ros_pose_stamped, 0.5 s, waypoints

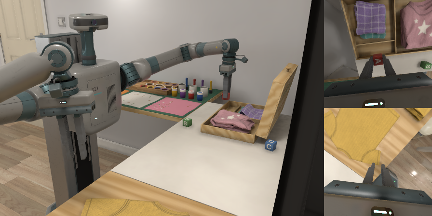R 434 -444 183, 8 0 -100, -86 -50 -7, 24. L 514 521 105, 0 -1 -100, 4 -100 1, 33. Base. Camera 980 -897 549, -49 80 -33, 85 52 -1
right_pose: {position: {x: 0.4337, y: -0.4437, z: 0.1825}, orientation: {x: -0.866, y: 0.498, z: -0.034, w: 0.022}}
right_gripper: {position: 0.0239}
left_pose: {position: {x: 0.5139, y: 0.5206, z: 0.1047}, orientation: {x: 1.000, y: 0.019, z: -0.001, w: 0.004}}
left_gripper: {position: 0.0327}
base: {forward: 0.0000, left: 0.0000, turn_left: 0.000}

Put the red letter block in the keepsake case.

right_pose: {position: {x: 0.4337, y: -0.4441, z: 0.1824}, orientation: {x: -0.866, y: 0.498, z: -0.034, w: 0.023}}
left_pose: {position: {x: 0.5304, y: 0.5787, z: 0.0871}, orientation: {x: 1.000, y: 0.005, z: 0.000, w: 0.000}}
left_gripper: {position: 0.0228}
base: {forward: -0.0003, left: -0.0001, turn_left: 0.000}
